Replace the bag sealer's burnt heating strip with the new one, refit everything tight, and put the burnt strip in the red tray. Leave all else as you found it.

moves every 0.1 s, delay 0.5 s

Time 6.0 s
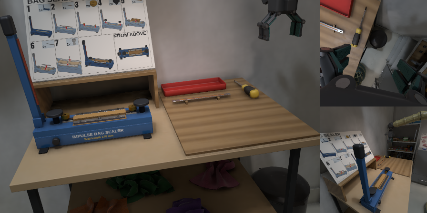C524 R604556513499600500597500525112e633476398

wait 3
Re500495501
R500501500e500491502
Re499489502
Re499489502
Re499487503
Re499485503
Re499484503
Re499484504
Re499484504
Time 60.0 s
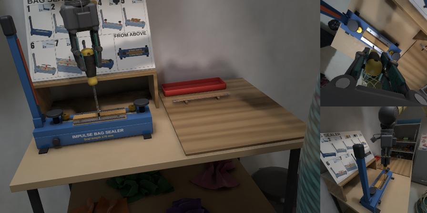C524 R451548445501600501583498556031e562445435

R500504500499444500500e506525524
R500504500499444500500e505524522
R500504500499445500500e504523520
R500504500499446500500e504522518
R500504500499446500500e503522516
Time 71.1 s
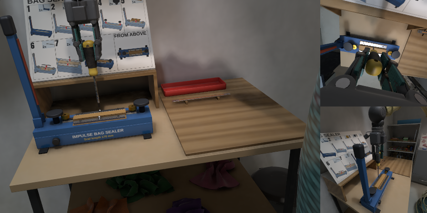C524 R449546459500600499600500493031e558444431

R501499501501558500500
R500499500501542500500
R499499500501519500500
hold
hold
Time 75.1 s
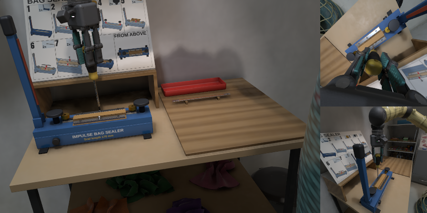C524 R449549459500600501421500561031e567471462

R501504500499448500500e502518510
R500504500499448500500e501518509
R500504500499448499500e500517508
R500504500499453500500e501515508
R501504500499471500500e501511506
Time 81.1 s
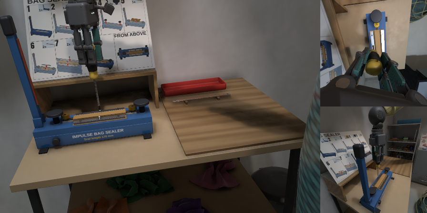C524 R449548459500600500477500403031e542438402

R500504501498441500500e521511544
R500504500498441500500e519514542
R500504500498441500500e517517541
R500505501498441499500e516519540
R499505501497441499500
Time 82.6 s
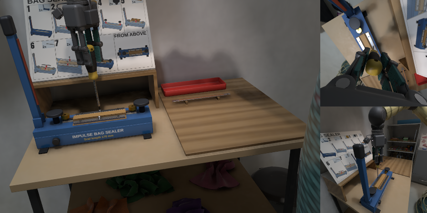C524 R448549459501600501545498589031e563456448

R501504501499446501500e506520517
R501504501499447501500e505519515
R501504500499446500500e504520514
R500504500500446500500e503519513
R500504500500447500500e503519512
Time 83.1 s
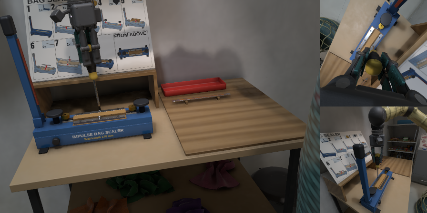C524 R449549459501600501444500583031e566467459

R500504500499447500500e503518511
R501504500499447500500e503518511
R501504500499448500500e503517510
R501504500499449500500e502517509
R500504500499449500500e501517508
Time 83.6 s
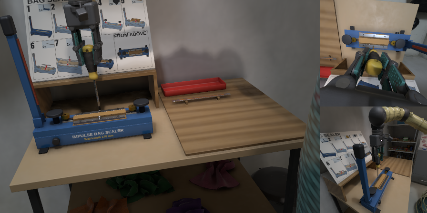C524 R449549458500600500400500496031e568477467

R500504500499458500500e501514507
R500504500499479500500
R500504500499494500500
hold
hold
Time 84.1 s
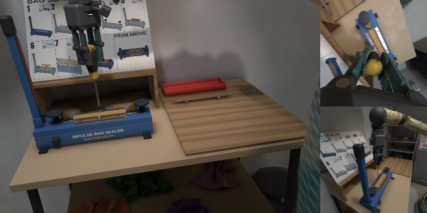C524 R449549458500600501449501414031e569485471

R500500500
R500497500499501500500
R500492500499505500500
R500488500499512500500
R499491500500529500500e500490495
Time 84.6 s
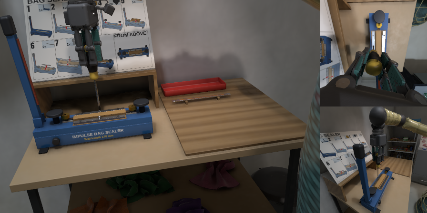C524 R450549458500600501485501401031e569488473

R499495500501545500500e500488494
R500498500501551501500e501485493
R500499501500553501500
R500499501500553501500e500485492
R500500501501553500500
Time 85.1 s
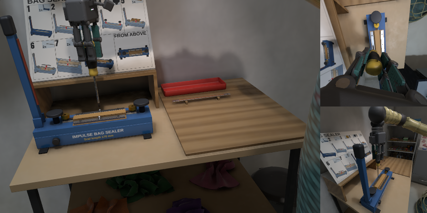C524 R450546459500600499470499405031e569486472

R500500500500553500500e498484490
R500499499500553500500
R501499500501553500500e498484489
R500499500501553501500
R500500500500553501500
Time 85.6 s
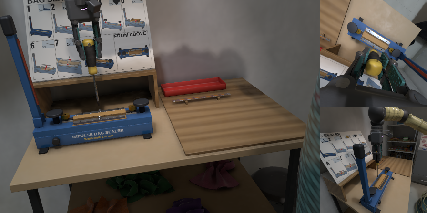C524 R449545459499600500404499473031e569479468

R500499500500553500500e496482486
R500499499500553500500
R500500499501553500500e495482483
R500500499501555500500
R500500498500556500500e493481479
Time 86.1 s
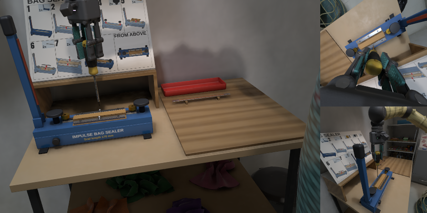C524 R449545459499600500426499568031e569469462

R500499499500555501500
R501499499501556500500e492480477
R501499498501557500500
R500499499500557500500
R500499499500558500500e489483471
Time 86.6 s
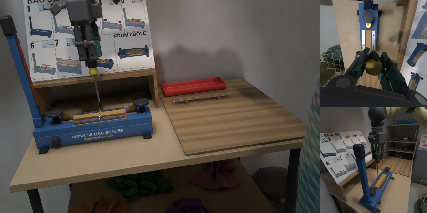C524 R449545459500600500521500598031e566459452

R500499499501558500500
R500499499501557500500e486485468
R500499499501558500500
R500500500501558500500e484488466
R500500500501558500500
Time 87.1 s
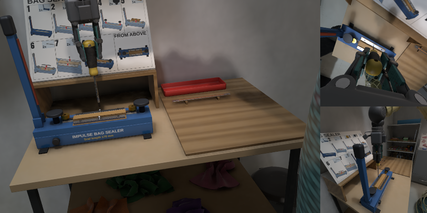C524 R449545459500600500597500526031e561448438

R500499500501558500500
R500499500501559500500e481495464
R500499500501558500500
R501500501500542501500
R500499500500519500500
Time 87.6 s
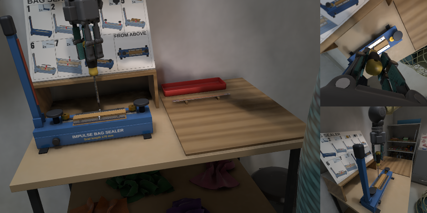C524 R449545458501600500566499425031e553440421

hold
hold
R500506500501500500500
R500510500
R500510500
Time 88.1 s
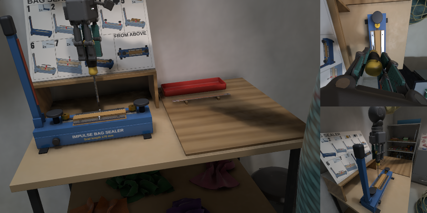C524 R449545459500600499478499403031e544438402

R500506500500499501500
R501505500500495501500
R500507500500487500500e504502513
R499507500499469499500e511503525
R499507501499451499500e517505535
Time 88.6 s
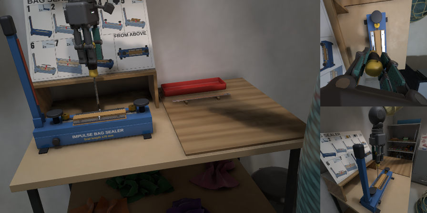C524 R449548459500600500476500403031e542438401

R499507501498443500500e520507542
R499506501498441501500e521509543
R499506500498441500500e520512542
R499506500498441500500e519515542
R499506501497440500500e518517541
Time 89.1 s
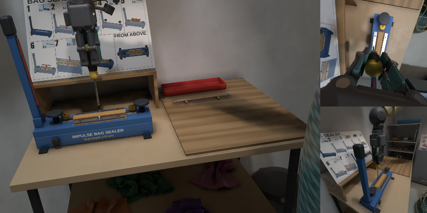C524 R449549459501600501510501401031e544438406

R499506501497441500500e516519540
R499506500498441500500e515521538
R499505500498441500500e513522535
R499505500498442500500e511523533
R499505500498443500500e510523531
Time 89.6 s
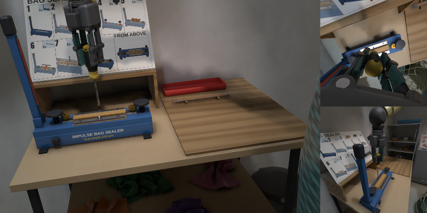C524 R449549459501600502594500466031e554443426

R499505500498444500500e509524529
R499505501498444500500e508524527
R500505501499444500500e507523525
R500505501499444500500e507522523
R501505501499445500500e506522520
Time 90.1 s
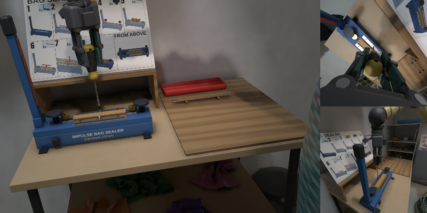C524 R448550459500600501572499569031e561452443

R501505501500446500500e506521518
R501505500500446500500e505520516
R500505501500446500500e504519515
R500505501500446500500e504519514
R501505501500447500500e504519514
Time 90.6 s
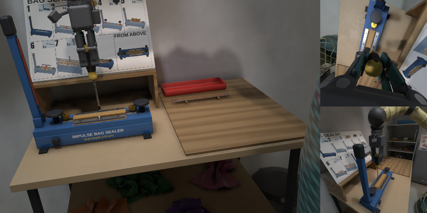C524 R448550459500600500474500597031e565464456

R501504501500447501500e505518513
R501504501500447501500e504517511
R500504501500446500500e503518511
R500504500500447500500e502517510
R500504500500448500500e502516509
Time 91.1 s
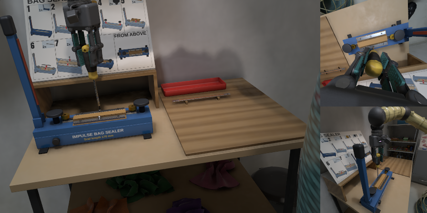C524 R449550459501600500404501528031e567474464

R501504500500449500500e502516509
R500504501499448500500e502516508
R500504501499457500500e502514507
R500504501499477500500e501508504
hold
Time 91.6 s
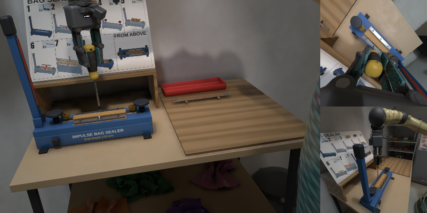C524 R449550459500600500425501434031e568483470

hold
R500501500500499500500
R500497500500500500500
R500492500500505500500
R500489500500512500500
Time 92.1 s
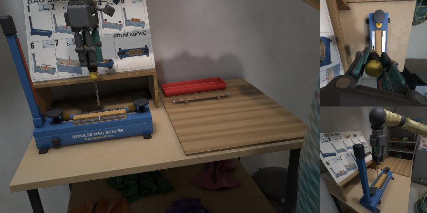C524 R450550459500600500484500401031e569488473

R500491499500528500500e501491496
R500495500501543501500e501489495
R500498501501549501500e501486494
R500499500500550501500
R500499500500551500500e499485492
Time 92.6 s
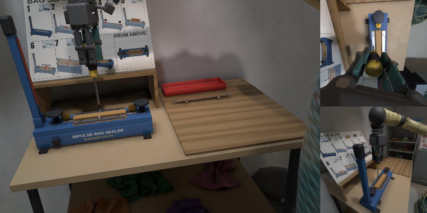C524 R450548459500600500479500402031e569488472

R500500500500552500500
R499500500500553500500e499485490
R500499499501553501500
R500499499501552500500e499483489
R500499499500552500500
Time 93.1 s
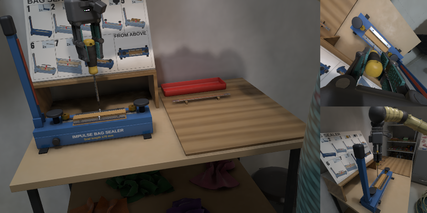C524 R450546459500600500413500450031e570480469

R499500500500553500500e497484487
R499500500501553501500
R500500499501553500500e497482485
R500499499500554500500
R499500499500554501500e495482483
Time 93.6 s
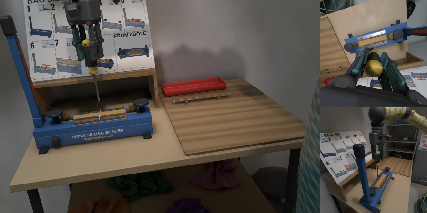C524 R449546459500600500412500547031e569472464

R500499499501555501500
R501499499500555500500e493480478
R500499499500556500500e492481478
R500500500501558500500
R500499499501558500500e490481472
